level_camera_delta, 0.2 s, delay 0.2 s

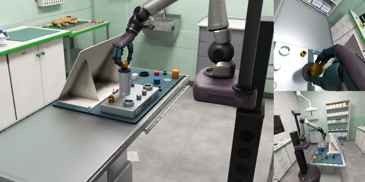R -56 427 1407, 0 100 0, -77 0 -63, 28, tips 15 24 124, 24 68 125, 6 67 125, -10 40 66, -21 39 60. Base. Camera 635, 0 37 93, 100 0 0

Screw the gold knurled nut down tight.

R501500500501549500481t503526491i499489496m500489495r500500496l501500496 B500500500
